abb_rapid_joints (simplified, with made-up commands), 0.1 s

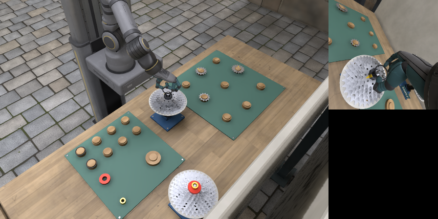R joints -15 -5 -34 124 38 41 -74, 428 -39 169, 0 0 -100, 87 50 0, 22, tips 13 15 91, 14 62 92, 5 37 56. Torso joints 503. Base. Camera 915 -550 892, -45 46 -77, 70 71 1
MoveAbsJ [-15.2,-5.3,-34.0,124.1,38.3,41.0,-74.2], v10, fine, tool0;
g_MoveTo 22.2;
Set_thumb [13.4,14.7,91.0];
Set_index [13.5,62.3,91.6];
Set_middle [5.3,36.8,56.3];
Set_torso [503.0];
Set_base [0.0,0.0,0.0];

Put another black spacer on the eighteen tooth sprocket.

MoveAbsJ [-15.6,-3.5,-34.6,125.9,42.6,39.0,-78.7], v80, fine, tool0;
g_MoveTo 18.4;
Set_thumb [13.1,16.0,90.0];
Set_index [13.5,58.4,90.5];
Set_middle [5.3,36.8,56.2];
Set_base [0.2,0.2,0.0];
